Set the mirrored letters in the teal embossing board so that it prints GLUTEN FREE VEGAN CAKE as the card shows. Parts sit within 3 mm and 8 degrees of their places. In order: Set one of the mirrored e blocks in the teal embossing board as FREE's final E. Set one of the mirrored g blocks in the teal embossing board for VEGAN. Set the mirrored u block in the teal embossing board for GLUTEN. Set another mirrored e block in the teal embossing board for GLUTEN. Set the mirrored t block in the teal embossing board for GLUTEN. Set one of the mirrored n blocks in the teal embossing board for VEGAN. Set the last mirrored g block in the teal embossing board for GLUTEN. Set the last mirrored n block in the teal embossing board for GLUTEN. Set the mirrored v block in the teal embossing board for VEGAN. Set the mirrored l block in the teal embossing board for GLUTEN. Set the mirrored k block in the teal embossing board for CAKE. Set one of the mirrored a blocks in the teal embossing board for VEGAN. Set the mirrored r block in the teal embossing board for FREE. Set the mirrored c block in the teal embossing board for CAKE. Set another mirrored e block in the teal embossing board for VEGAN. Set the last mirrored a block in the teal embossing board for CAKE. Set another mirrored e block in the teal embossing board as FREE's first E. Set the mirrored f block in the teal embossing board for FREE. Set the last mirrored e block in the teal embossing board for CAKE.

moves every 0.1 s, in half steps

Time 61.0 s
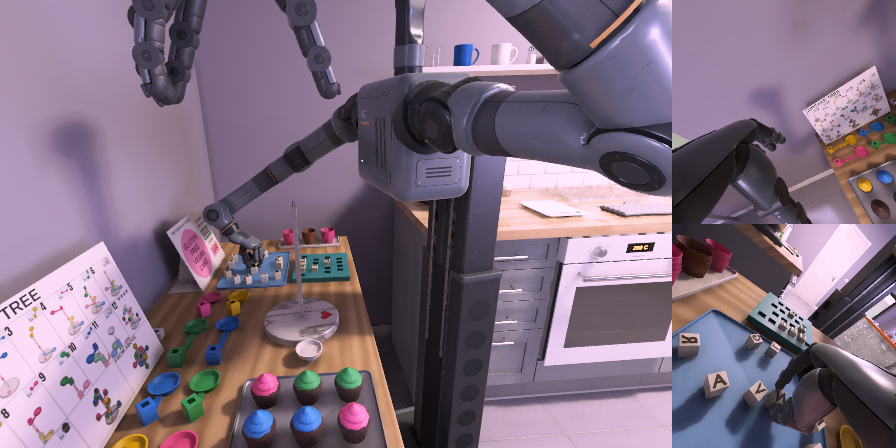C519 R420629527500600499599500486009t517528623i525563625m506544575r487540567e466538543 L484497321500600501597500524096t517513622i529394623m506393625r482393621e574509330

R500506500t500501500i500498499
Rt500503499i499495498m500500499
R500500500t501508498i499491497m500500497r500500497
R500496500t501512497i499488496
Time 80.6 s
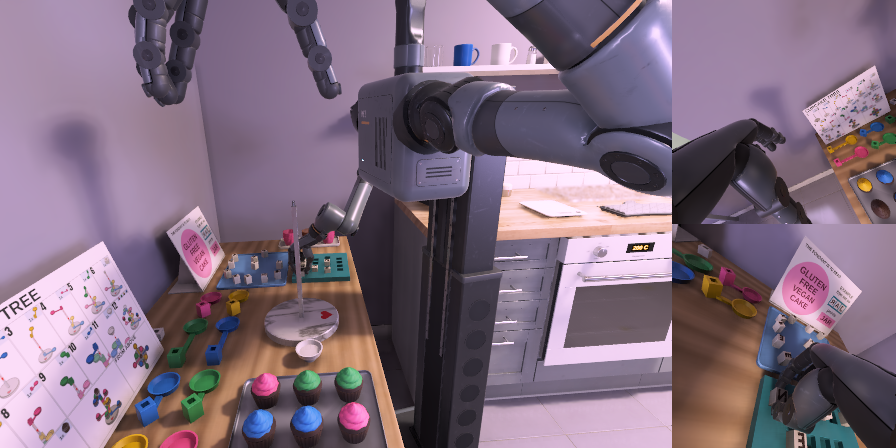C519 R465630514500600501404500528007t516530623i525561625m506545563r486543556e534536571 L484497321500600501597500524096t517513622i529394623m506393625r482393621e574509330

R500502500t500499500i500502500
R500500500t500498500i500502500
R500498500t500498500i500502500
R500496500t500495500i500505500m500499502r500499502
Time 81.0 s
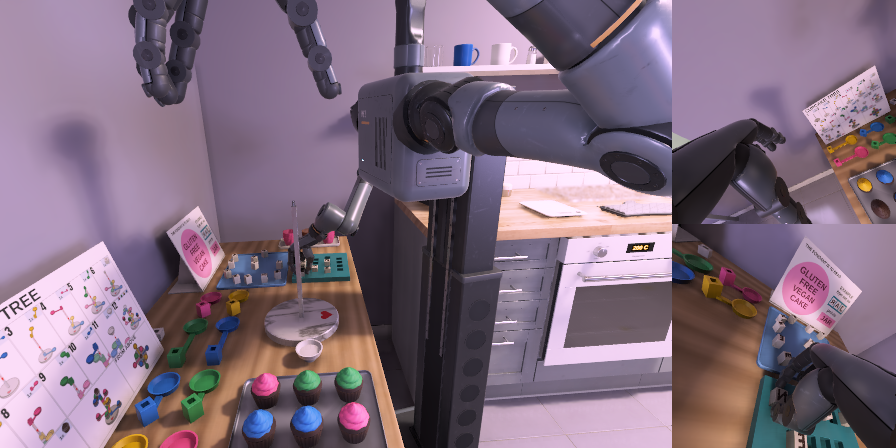C519 R465630514500600501404500528010t516528623i525564625m506545563r486543556e534536571 L484497321500600501597500524096t517513622i529394623m506393625r482393621e574509330

R500494500t501496500m500499506r500499505
R500486500i501504500m500500507r500498506
R500476500m500500506r500498506
R497472501500498500500m500500506r500499505
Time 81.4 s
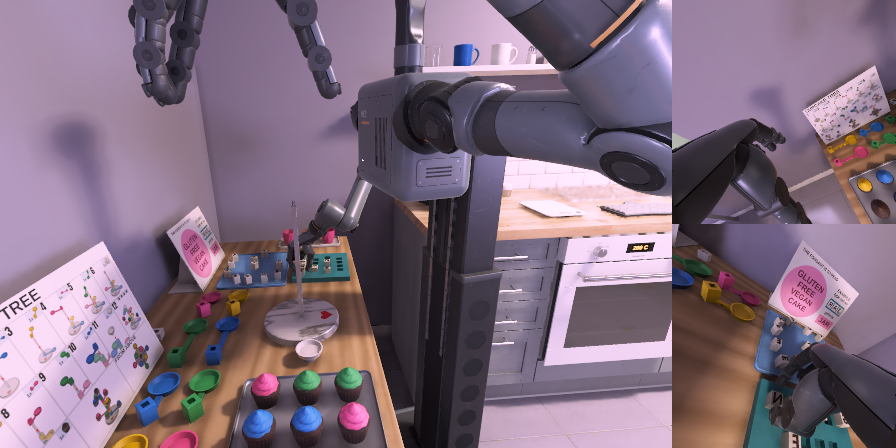C519 R465627514500600501404500528016t517524623i525569625m506544570r487540562e534534572 L484497321500600501597500524096t517513622i529394623m506393625r482393621e574509330

R491472505500494500500r500500504e486472514
R473480513500482500500m500500503e468460519
R454488522500468500500m500500502e454448522
R430496534500452500500e440438521
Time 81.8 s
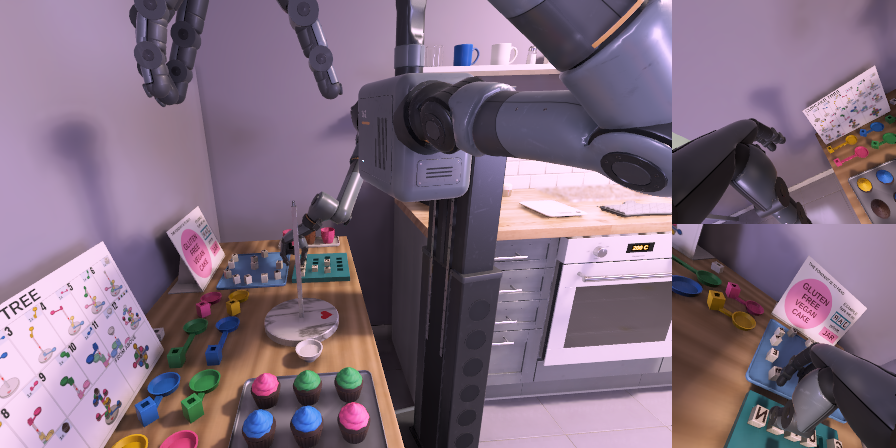C519 R457622518500600501401500510016t517524623i526569625m506544575r487540566e528526576 L484497320500600501597500524096t517513622i529394623m506393625r482393621e574509330

R411500544500440500500e429434516
R403500547500434500500
R403500547500432500500
R402500549498432499500
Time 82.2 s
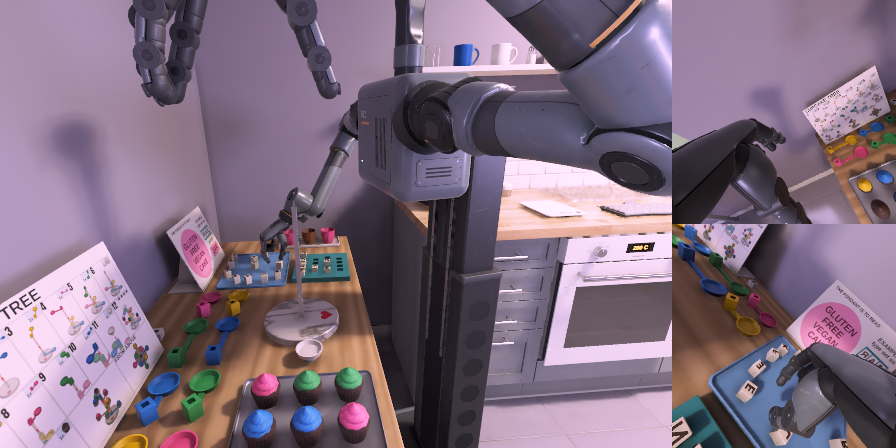C519 R439622527499600502405500469016t517524623i526569625m506544575r487540566e513515578 L484497321500600501597500524096t517513622i529394623m506393625r482393621e574509330

R405502548497434501500
R415504543499444502500
R433510537500454500500
R455512525500468500500
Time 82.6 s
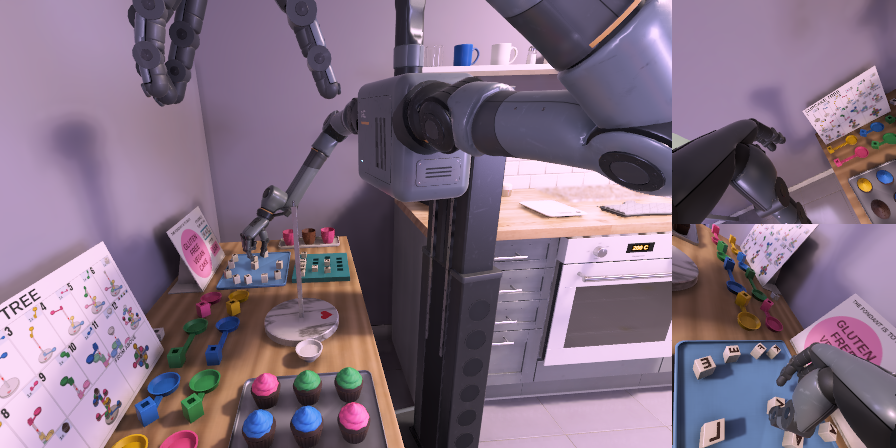C519 R420624536499600501429499430016t517524623i526569625m506544575r487540566e499515574 L484497321500600501597500524096t517513622i529394623m506393625r482393621e574509330

R473512513500482500500
R490508504
R497502501500498500500
hold
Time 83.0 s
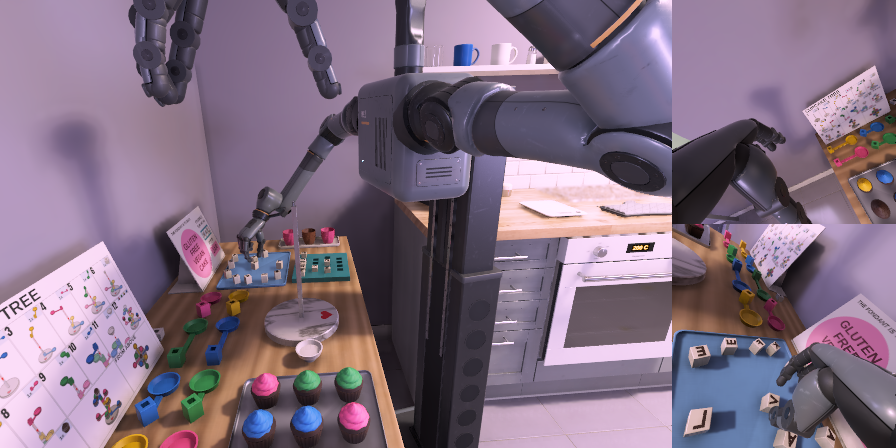C519 R418625537499600500433499426016t517524623i526569625m506544575r487540566e496518573 L484497321500600501597500524096t517513622i529394623m506393625r482393621e574509330

hold
R500514500500498500500t500501500i500498500
R500526500500496500500t500504500i500496500
R500526500500496500500
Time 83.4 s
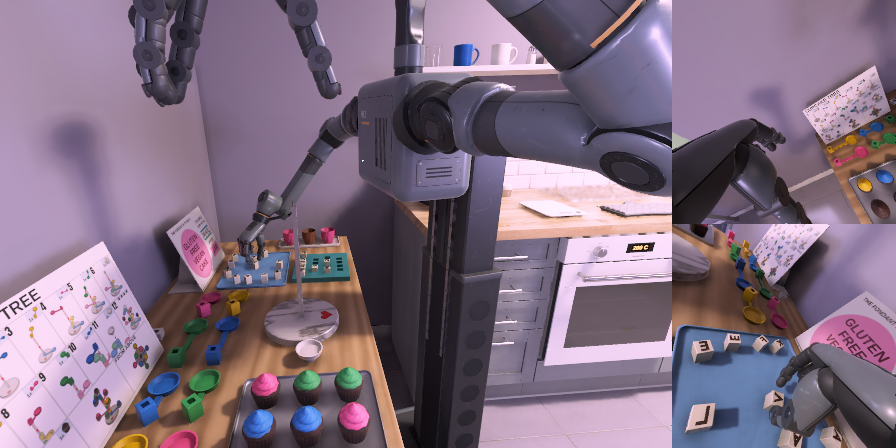C519 R418628537499600500434500425014t517525623i525567625m506544575r487540566e495521572 L484497321500600501597500524096t517513622i529394623m506393625r482393621e574509330

R498518499i500496500
R500510500t500503500i500496500
R500506500i500496500
R500500500t500503500i500496500
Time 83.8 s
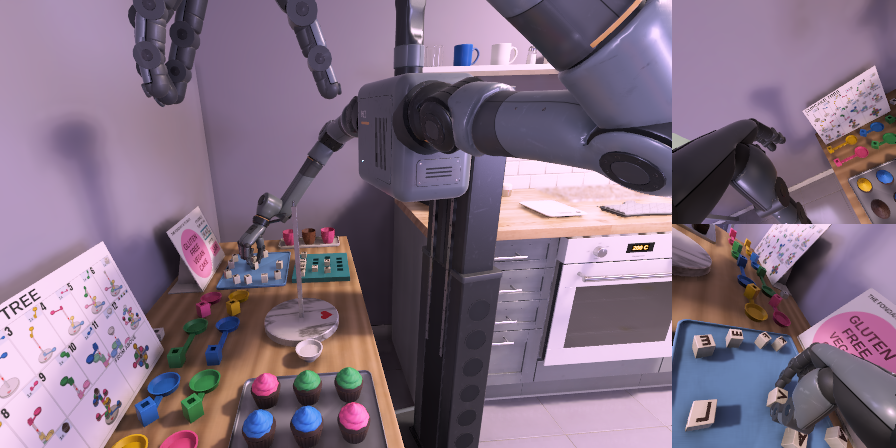C519 R418631537499600500434500425008t517529623i525563625m506544575r487540566e495523571 L484497321500600501597500524096t517513622i529394623m506393625r482393621e574509330

Rt500499500i500499500
R500496500t501503499i500496498m500500499
R500494500t501508498i499492497m500500497r500500497
R500484500t501512497i499490496
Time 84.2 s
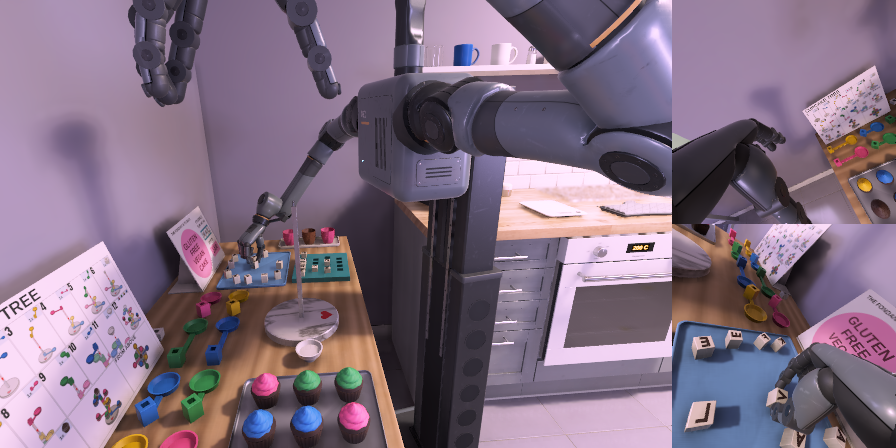C519 R418630537499600500434500425006t517529623i525561624m506544573r487540565e495523572 L484497321500600501597500524096t517513622i529394623m506393625r482393621e574509330

R500474500i499491497m500500497r500500497
R502464501500498500500m500500497r500500497
R504460500500494500500m500500497r500500497
R512464503500482500500m500500497r500500497
